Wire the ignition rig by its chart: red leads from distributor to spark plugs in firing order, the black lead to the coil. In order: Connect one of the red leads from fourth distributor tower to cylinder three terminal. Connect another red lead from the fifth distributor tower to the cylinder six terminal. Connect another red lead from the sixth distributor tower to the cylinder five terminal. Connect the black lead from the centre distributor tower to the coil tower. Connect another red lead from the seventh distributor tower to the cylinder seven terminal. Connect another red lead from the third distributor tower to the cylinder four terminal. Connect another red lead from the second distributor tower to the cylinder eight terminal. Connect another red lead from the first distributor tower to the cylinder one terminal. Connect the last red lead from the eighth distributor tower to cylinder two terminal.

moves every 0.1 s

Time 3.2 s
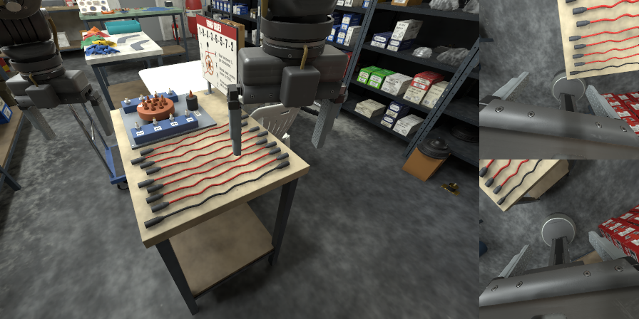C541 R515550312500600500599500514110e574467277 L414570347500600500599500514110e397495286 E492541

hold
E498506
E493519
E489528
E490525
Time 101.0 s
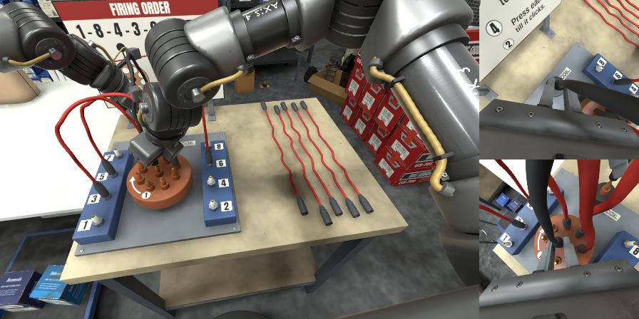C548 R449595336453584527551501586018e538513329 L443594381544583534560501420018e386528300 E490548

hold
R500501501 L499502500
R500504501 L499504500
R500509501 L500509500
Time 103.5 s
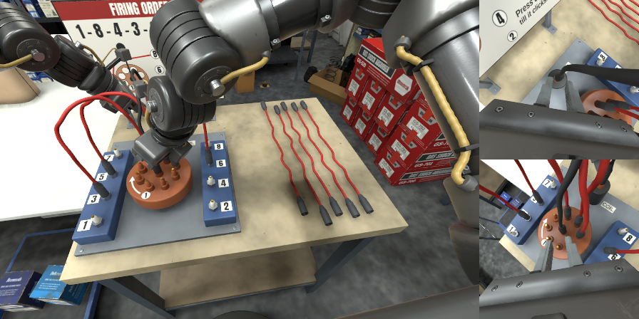C548 R456587328454584527552501585025e543505326 L438592377544583534560501420025e381526295 E490548

R504448474e510462476 L495465497
R502443485e513464476 L499464500
R502441494e515468477 L501464500
R501440499e515472478 L501464500
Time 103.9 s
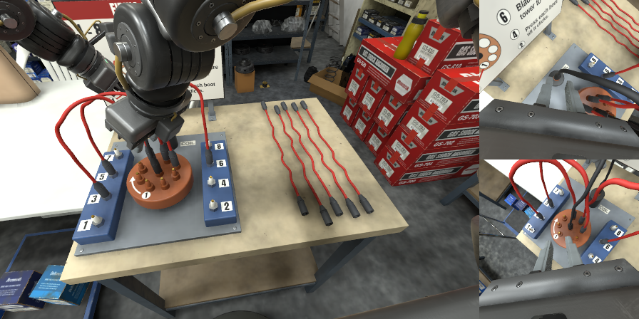C548 R458565321454584527552501585025e548491316 L437578376544583534560501420025e383518293 E490548

R500440500500499500505e513474478 L500464500
R503442505501498499500e512476478 L500465500
R508449511503495496500e511479479 L500464500
R516471522505491493500 L500465500
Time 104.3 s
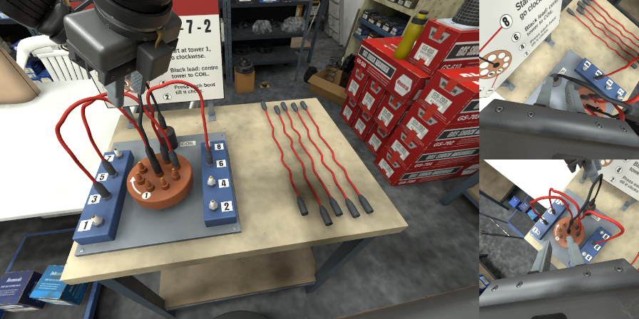C548 R459543323455585527549498587030e553481308 L437564376544583534560501420025e386511291 E490548

R523494531507488490500 L501464501
R526511537508487488500 L501465501
R527517539509486487500 L501464501
R527518537509486487500 L502464499
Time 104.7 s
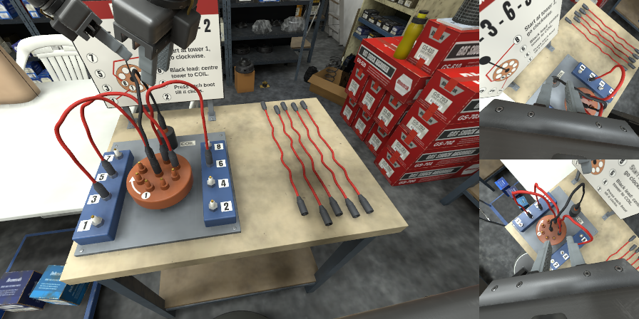C548 R468543336463588529532483593030e556481308 L437550376544583534560501420025e391503289 E490548

R527517536509486487500e504502503 L505465496500501500531
R526516536509486487500e502501502 L512471490500503501500
R527517537509486487500e501502503 L518477485499504501500
R527517538509486487500e502504504 L524485481499504502500
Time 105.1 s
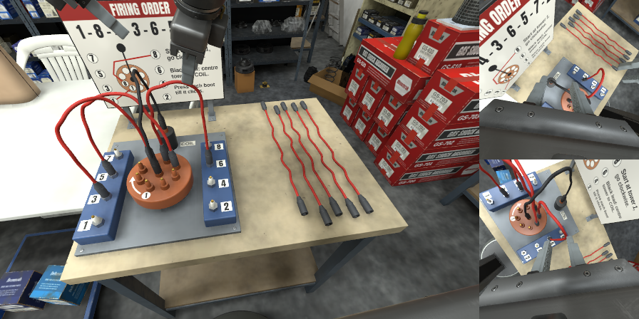C548 R478550351473590533509468594030e558483310 L441538373544583533558501418052e397496288 E490548

R527517537509486487500 L527493479499505502500
R526516536509486487500 L529498477499505502500
R525516536509486488500 L529499477499505502500
R524518536509486488500 L529500477498505502500e504492495
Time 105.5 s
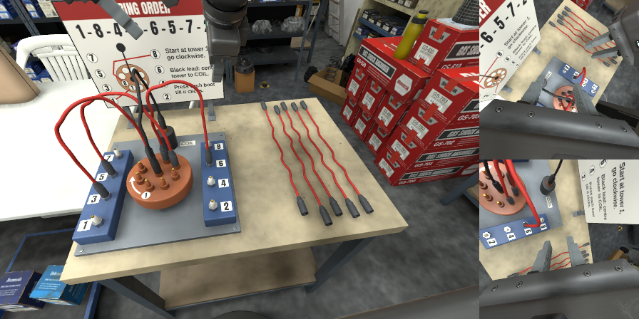C548 R489557365481590539485458589030e558485312 L452536364544585529552502415056e398493286 E490548

R524519535509486487500 L529500477498506502500
R523519534509487487500 L529500477499506502500
R521519533509486487500 L529500477499506502500
R519521532509486487500e502517515 L528500477499505502500
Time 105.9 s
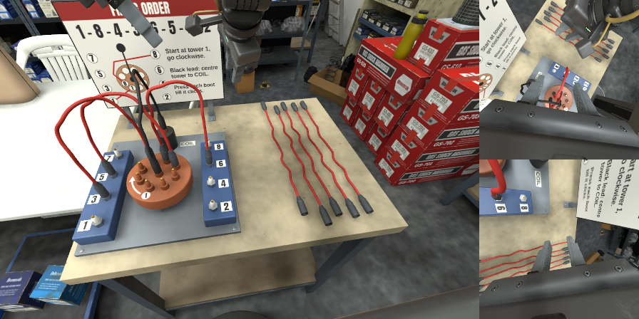C548 R498565379489588547460453579030e558488316 L464536355543587524545502411056e400491284 E490548

R518522531509486488500 L528500478498505502500
R518524530509486488500e505521518 L529500478498506502500
R518524530509486488500e504521517 L529500477499506502500
R516524529509486487500e506525519 L529500477499505502500
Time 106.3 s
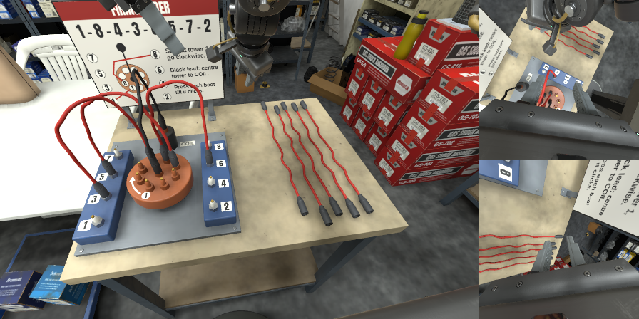C548 R505574392493583555438453563030e559496322 L475536346542589519539502408056e404489284 E490548

R515524528509486487500e508528520 L528500477499505502500
R514525528509486487500e511532521 L529500477498506502500
R515525529509486488500e513533519 L529500477499506501500
R515525528509487488500e514534518 L529501477499505502500
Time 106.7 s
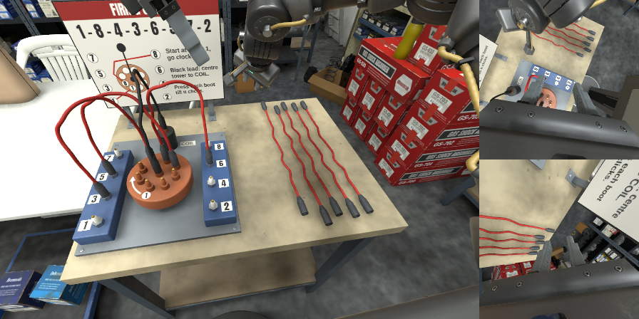C548 R511583403496577564420459544030e563508330 L486536337541590515532501405056e410486285 E490548

R515525528509486488500e512530515 L528500477499505502500
R514524527509486487500e511527512 L528500477498505502500
R514524528509486487500e512529511 L527500478498505501500
R513524528509486487500e513530510 L518500486499504501500
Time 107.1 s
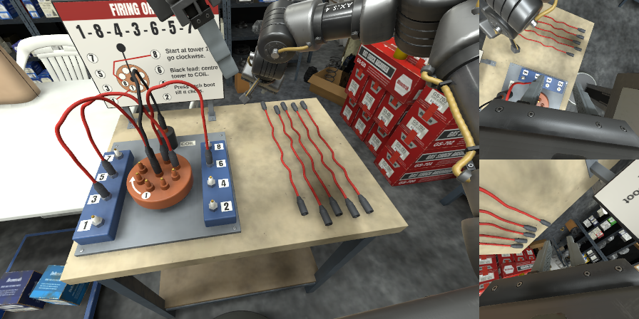C548 R516593414496570572407470523030e568520336 L498536328540591511526500403056e417485285 E490548

R514525528509486488500e515531509
R513525527508486488500e513530508
R513525528508486488500e517533506
R512524528509485487500e516535506
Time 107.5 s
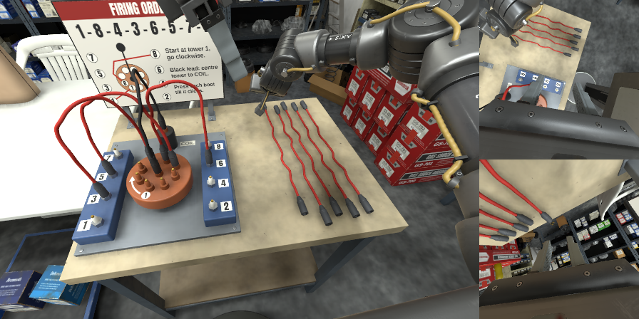C548 R521603425492563578401485502030e573532339 L499536327539591510524500403056e418484285 E490548

R513524527509486488500e514533504
R509524526507489491500e507534504
R504523523505493495500e499530503
R500515514e497520502
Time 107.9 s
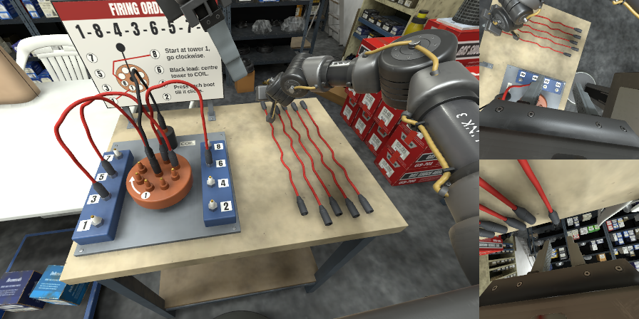C548 R525613436489556582401499487030e576545341 L499536327539591510524500403056e418484285 E490548

R498505505501498499500
hold
hold
hold
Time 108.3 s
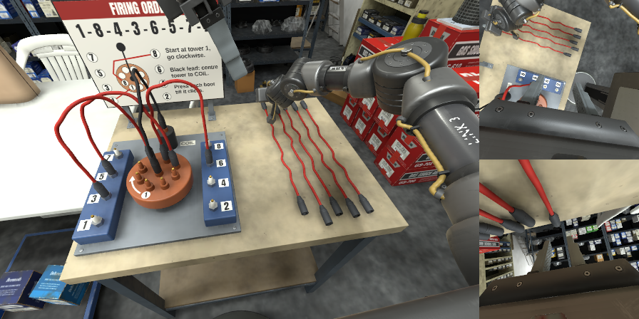C548 R525614437488556582401500485030e575547341 L499536327540591510524500403056e418484285 E490548

L500500500
hold
R499500500
hold
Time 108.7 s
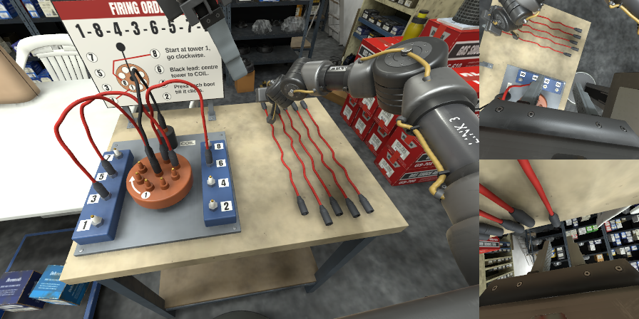C548 R525614437488556582401500485030e575547341 L499536327540591510524500403056e418484285 E490548

hold
hold
R499514506500501500500
R499527510500502500500
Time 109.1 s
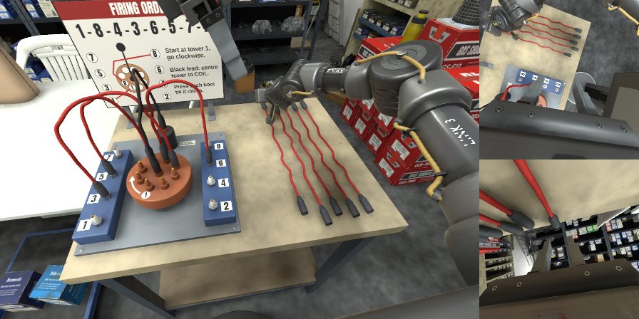C548 R525617439488556582401500486030e574548341 L499535327539591510524500403056e418484285 E490548

R499531509
R499523504
R500514500
R500508499
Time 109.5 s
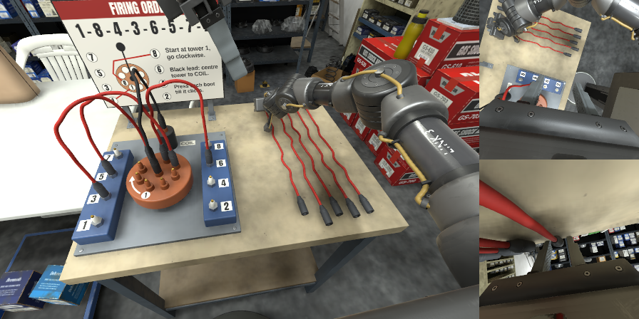C548 R525626440489556582401500487030e570556341 L499536327539591510524500403056e418484285 E490548

R500502500
hold
hold
R500500500500500500470
hold
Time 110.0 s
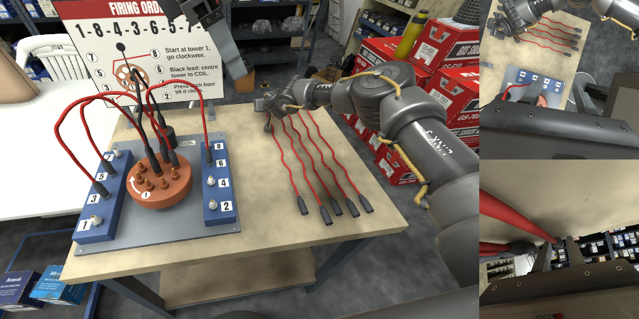C548 R525627440489556582401500487030e570557342 L499536327540591510524500403056e418484285 E490548

hold
R500500499
hold
hold
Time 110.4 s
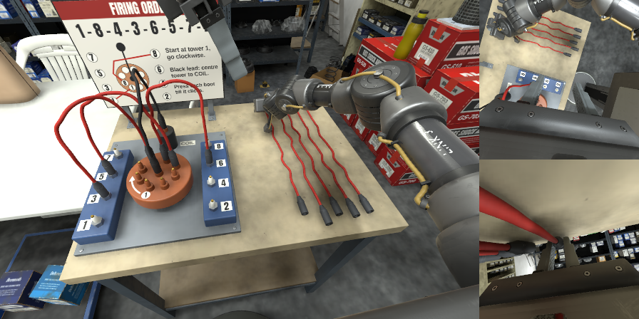C548 R525626440489556582401500487018e570557342 L499536327540591510524500403056e418484285 E490548

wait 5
R501500499
hold
hold
R500500500
hold
R500488497499501500500
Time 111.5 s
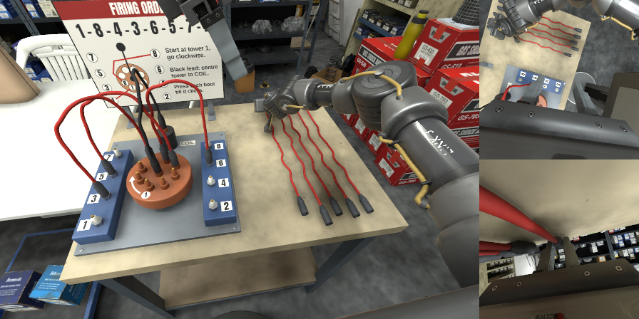C548 R525626440489556582401500487018e570557342 L499536327540591510524500403056e418484285 E490548

R501467493498502500500
R501447489498503500500
R501440485497504500500e510455496
R500441483497504501500e507455495
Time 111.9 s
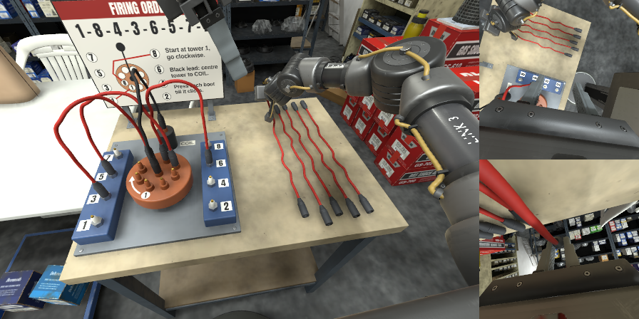C548 R525610436492558581400499490018e574545341 L499536327539591510524500403056e418484285 E490548

R501443482496505501500
R501444481495505500500
R500444478495506500500
R500445476495506500500
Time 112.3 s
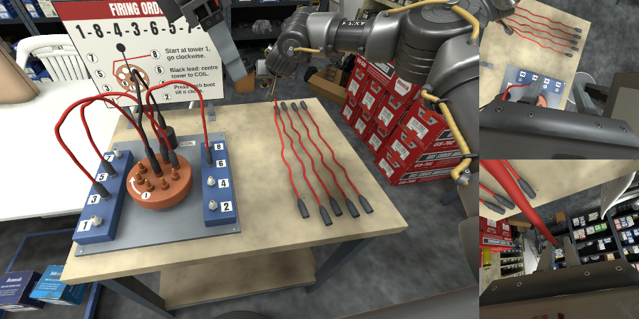C548 R526588428496562578400498497018e576529338 L499536327540591510524500403056e418484285 E490548

R500446474494507501500
R500445474494507501500
R501446473494508501500
R503447472493508501500e487460483
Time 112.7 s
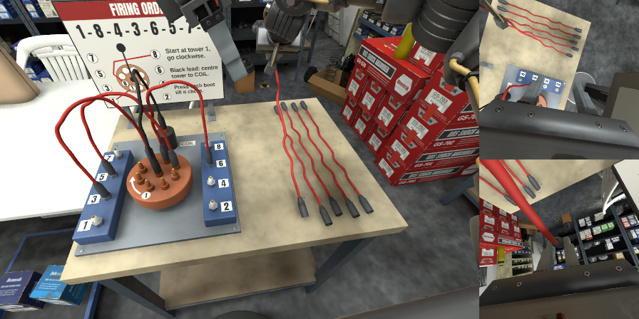C548 R526567418503567574400497506018e574515333 L499536327540591510524500403056e418484285 E490548

R505448470493509501500e484454477
R508448467492510501500e482449471
R512451464491511501500e482449467
R517456462489513501500e483453465
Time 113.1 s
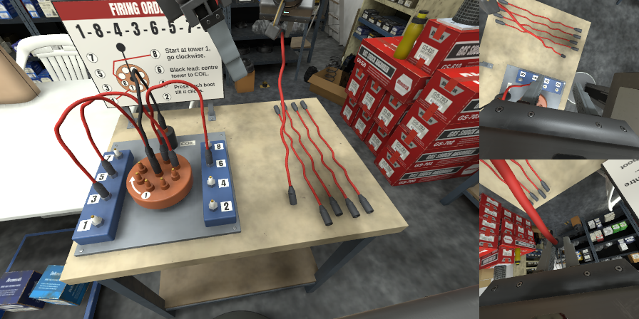C548 R529548406510574566402497519018e569497323 L499536327540591510524500403056e418484285 E490548

R522463460488514502500e484458464
R524473460487516503500e487466467
R525483463487516504500e491474473
R523496467487516505500e495483481
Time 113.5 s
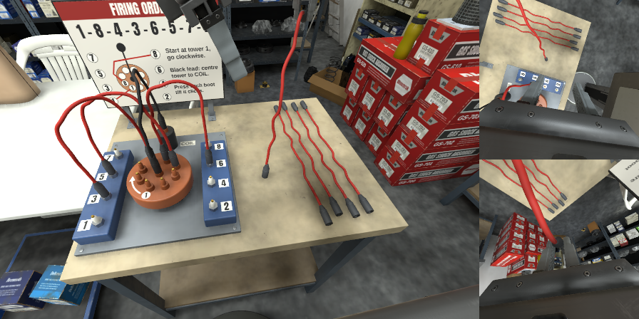C548 R538536391519584550408498539018e564482310 L499536327540591510524500403056e418484285 E490548

R522507471487516506500e501490488
R521516474487516507500e506496494
R521522477488516507500e512499499
R521525479488515508500e518503503
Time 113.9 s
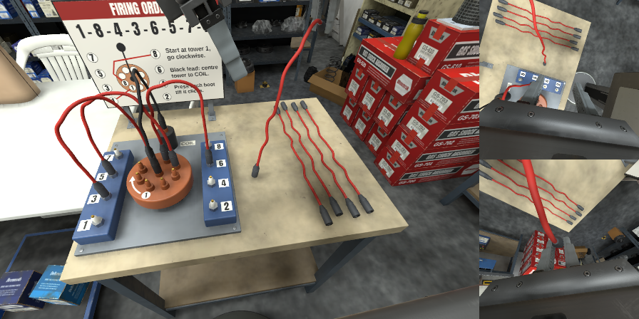C548 R546541380520593531419498558018e567480307 L499536327540591510524500403056e418484285 E490548

R520525480489515509500
R519523483490515510500
R517521488492515512500
R516519491492514513500
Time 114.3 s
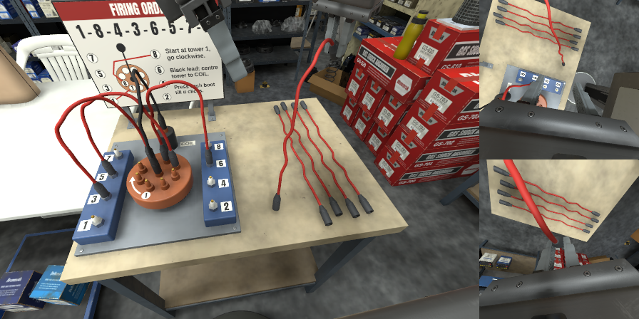C548 R554551374512598515433497574018e578483309 L499536327540591510524500403056e418484285 E490548

R516518493493514514500
R516517494494514514500 L505511501500500501500
R516517494494513515500 L512531502500500503500
R516517495494513515500 L519548504499500504500
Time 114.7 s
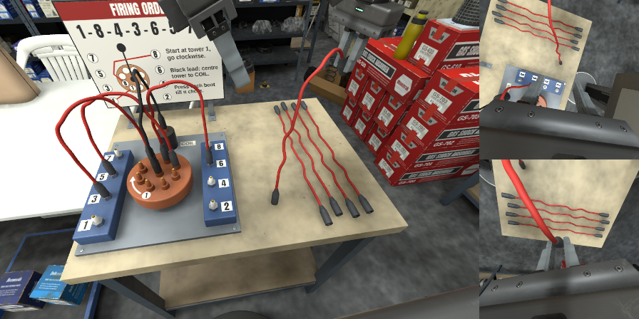C548 R560557371495600506449493586018e593490312 L501541328538592510524500403056e420486288 E490548

R516517496494513515500 L522554505499500505500e522520523
R516518496494514515500 L522555505499500505500e525520522
R515516495494514515500 L521554504499500505500e527521521
R515515494494514514500 L521553503499500504500e528524521
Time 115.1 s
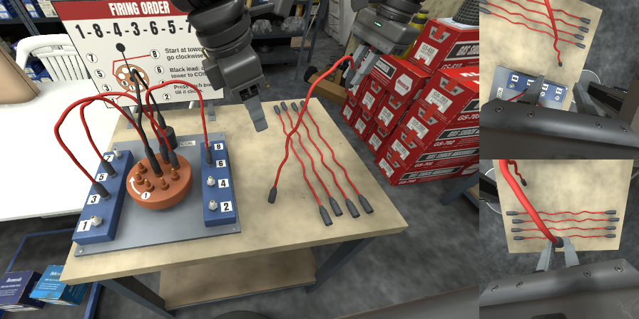C548 R566564369475597500467491594018e609500311 L510562329532594508524500403056e429494297 E490548

R515515495494514514500 L521554504499500504500e530526520
R515516496494514514500 L521555505499500504500e532527518
R515516497494513515500 L521554505499500504500
R516515496494513515500 L519551503499500504500
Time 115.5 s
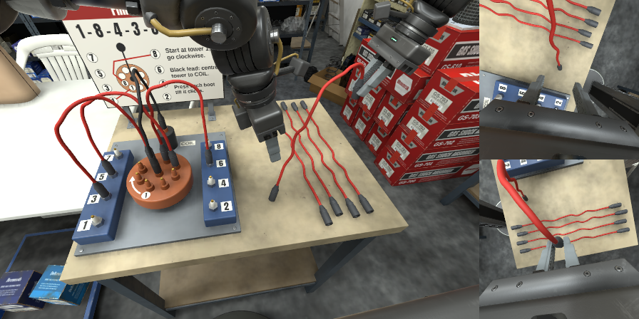C548 R572570368457590499487495599018e623511308 L518584331526596506524500403056e442505304 E490548

R516514496494514515500 L513544502500500503500
R512511497495511511500 L507532501
R506506498498506506500 L502516500
hold
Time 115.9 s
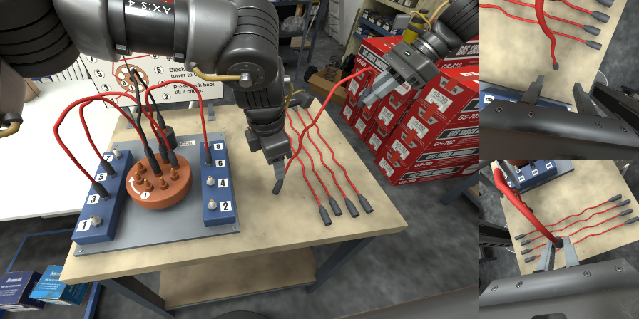C548 R577575367444583501502500600018e632520304 L522597332523597506524500403056e447513308 E490548

R498499499500500500500
hold
hold
hold
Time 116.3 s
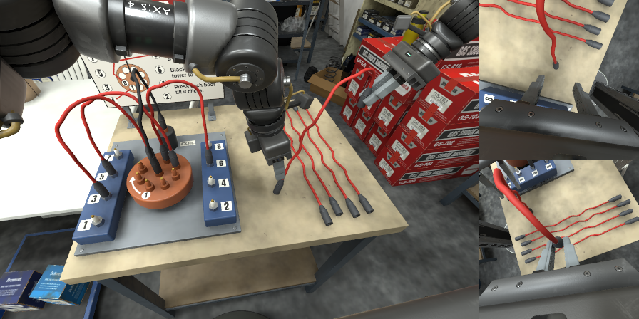C548 R577575367444583501502500600018e633520304 L522597332524597506524500403056e448513308 E490548

hold
L500502500499500500484
L503518504497499497500
L506535509495499493478
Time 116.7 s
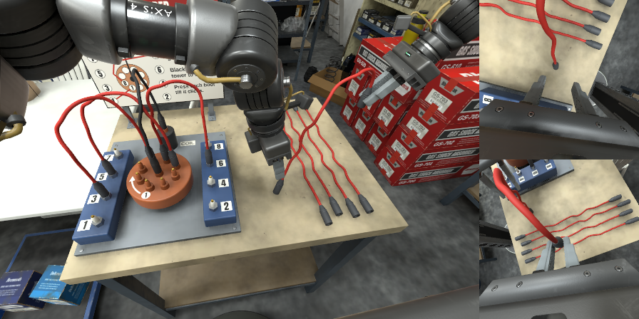C548 R577575367444583501502500600018e633520304 L522599332525597505524499403044e448515309 E490548

L508546512495499491500e493542517
L509547511496500492500e497541514
L511541506497500495500e504534509
L511533501e510526505
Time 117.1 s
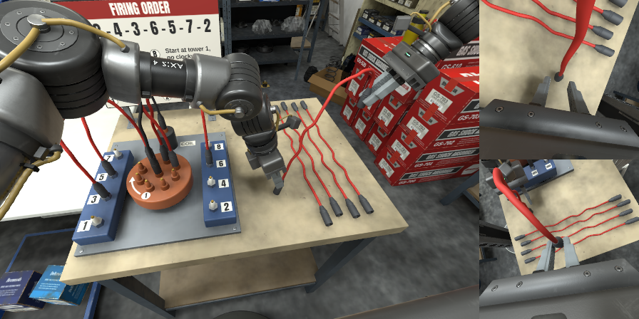C548 R577575367444583501502501600018e633520303 L526617336534594499524490403034e447531314 E490548

L509522499
L505514499501500500497
L502506500501500500497
L500502500
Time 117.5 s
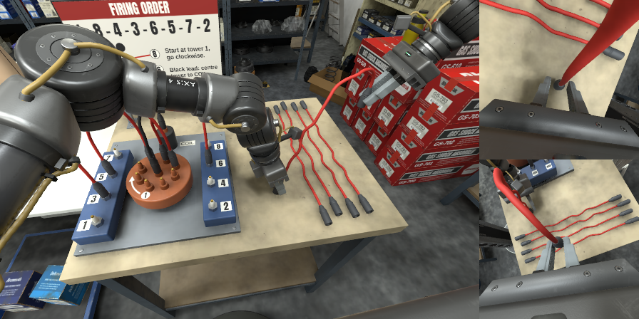C548 R577575367444583501502500600018e632520304 L528624336534594499524490403031e450536315 E490548

hold
L500499499500500500469
hold
R500500500 L500500500
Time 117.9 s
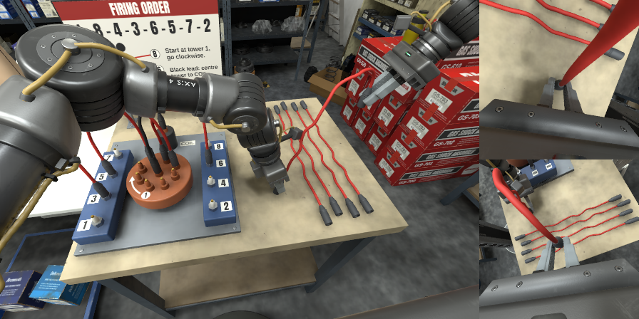C548 R577575367444583501502500600018e632520304 L529624336534594499524490403018e450536315 E490548

hold
hold
hold
R496497498500501500500 L498476499500500499500
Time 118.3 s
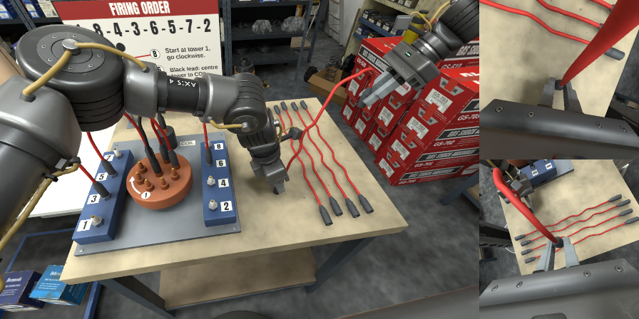C548 R577575367444583501502500600018e633520304 L529624336534594499524490403018e450536315 E490548

R491495497 L496452499501500497500
R488493496500502500500 L494436499502500497500
R488493496 L493437498502500497500e483459489
R489493496500502500500 L494437499502500497500
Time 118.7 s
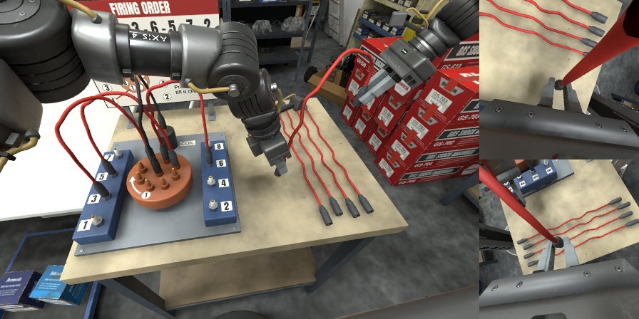C548 R573573366444583502504500600018e633520304 L527600336538592502524492403018e444523313 E490548

R490493497 L495437499502500497500
R489493497500502500500 L495438499502500497500
R489493497 L495437499502500497500
R488493496500502500500 L495437498502500497500e491464481
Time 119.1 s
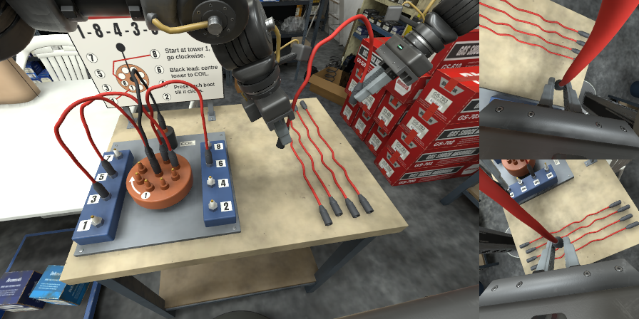C548 R569570364445583503507501600018e633520303 L524575335542591504524494403018e438509307 E490548

R486492495 L494438499502500497500e492465479
R473486491500504500500 L492440500502500497500
R458480486499505500500 L488445501
R447477483499506500500 L481452502501500498500
